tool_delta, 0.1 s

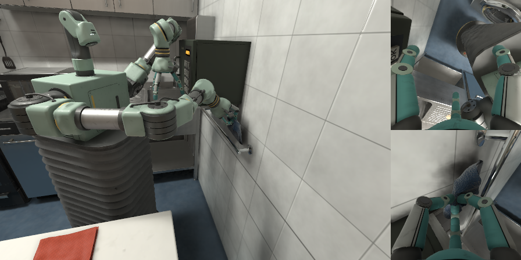R 192 330 785, 67 64 37, -74 62 25, 5, tips 0 -11 144, 8 5 143, -10 3 143. L -134 211 787, 0 100 0, -29 0 -96, 142, tips 0 82 147, 71 -41 147, -71 -41 147. Camera 1373, 2 45 89, 100 -3 0

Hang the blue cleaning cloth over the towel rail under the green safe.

R514532527500500500499t500514491i481489486m521490486 L500500500
